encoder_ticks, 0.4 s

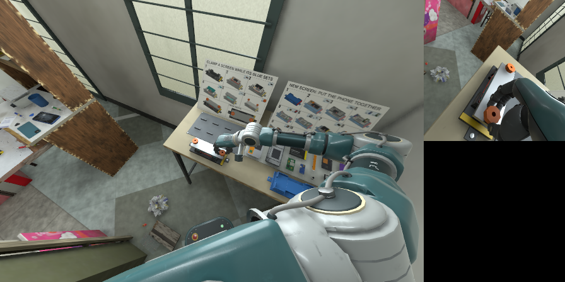R joints 32 68 -66 114 60 -35 -2, 420 -182 58, -1 0 -100, 67 74 -1, 19, tips 8 30 123, 25 64 124, 6 65 124, -10 43 56, -22 42 51. Torso joints 838. Base. Head -18 57. Camera 119 -28 692, 51 -17 -84, -32 -95 0
2415,2823,1302,3350,2732,1652,2027,19,8,30,123,25,64,124,6,65,124,-10,43,56,-22,42,51,838,0,0,2048,1839,2700

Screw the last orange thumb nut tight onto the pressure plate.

2399,2822,1311,3362,2661,1649,2128,5,28,67,105,21,46,117,5,49,117,-10,43,56,-21,41,51,838,0,0,2048,1839,2699
